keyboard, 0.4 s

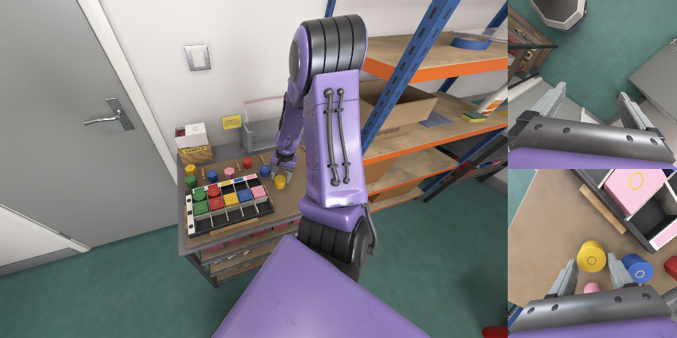R 117 559 480, 0 100 0, -94 0 33, 56. L -548 279 -149, 0 100 0, -64 0 -77, 94. Base. Head -50 47. Camera 1379, 0 73 69, 100 0 0

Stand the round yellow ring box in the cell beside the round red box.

R> x11
